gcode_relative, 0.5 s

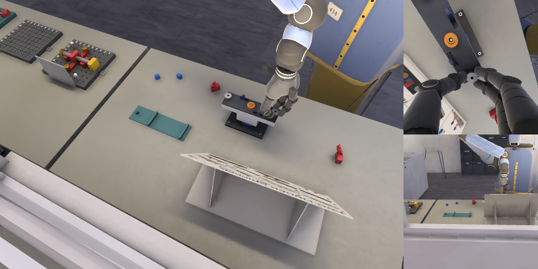R 578 72 969, 1 0 -100, -99 15 -1, 13, tips 0 -19 176, 15 17 177, -15 16 178. Base. Camera 1088 376 1746, -29 -44 -85, -77 63 -6

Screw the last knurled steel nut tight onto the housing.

G91 G1 X-1.8 Y-2.3 Z-0.3 A0.4 B0.2 C-52.3 S0.0
